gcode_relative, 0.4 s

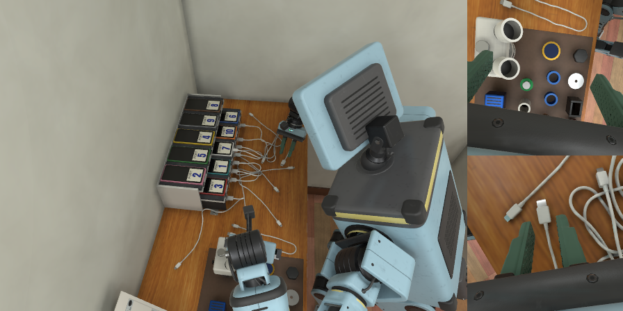R 445 -184 45, 1 51 -86, 100 0 0, 26. L 335 335 279, 11 -40 -91, -97 -25 0, 110. Base. Camera 181 655 1125, 33 -53 -78, -88 -47 -5

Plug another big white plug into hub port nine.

T1 G91 G1 X-1.1 Y9.9 Z-28.4 A-0.1 B0.1 C-1.9 S25.8
